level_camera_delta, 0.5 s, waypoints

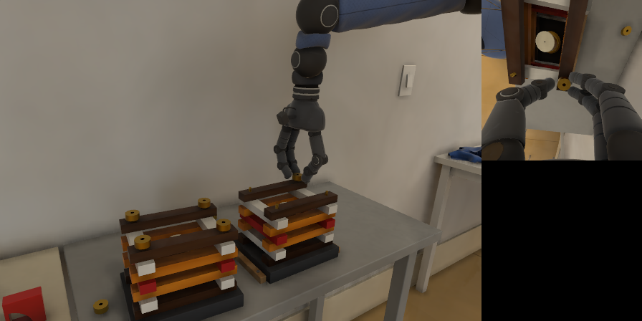R 149 278 780, -1 100 0, -61 -1 80, 24, tips 0 -24 176, 15 22 178, -15 23 178. Base. Camera 456, 1 31 95, 100 -2 0

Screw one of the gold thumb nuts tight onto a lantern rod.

R500498500500484500509t500496501i500505500m500504500
